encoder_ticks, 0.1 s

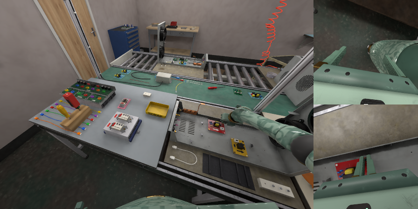R joints 52 49 -72 51 77 -46 -139, 552 -513 840, 40 -14 -91, -34 -94 0, 8. L joints -16 55 -63 92 -28 -33 -80, 111 325 674, 37 -11 -92, -26 -97 1, 110. Torso joints 431. Base. Head -2 45. Camera 119 -3 1471, 71 -2 -71, -3 -100 0
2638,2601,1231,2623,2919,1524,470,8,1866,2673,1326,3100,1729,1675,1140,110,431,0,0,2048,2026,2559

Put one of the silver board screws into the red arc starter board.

2635,2595,1231,2616,2916,1529,467,4,1865,2673,1326,3099,1728,1676,1141,110,431,0,0,2048,2026,2559
